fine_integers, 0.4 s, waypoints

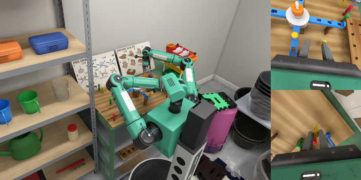R 674 -422 116, 1 0 -100, 72 -70 1, 18. L 430 -215 139, 66 -25 -71, -27 -96 9, 33. Base. Camera -418 921 1166, 53 -60 -60, -71 -70 7
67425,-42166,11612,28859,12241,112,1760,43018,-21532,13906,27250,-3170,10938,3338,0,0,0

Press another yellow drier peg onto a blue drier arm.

64570,-32549,15920,29945,9557,125,0,46331,-10700,15506,28254,1903,6954,3338,3,-7,1
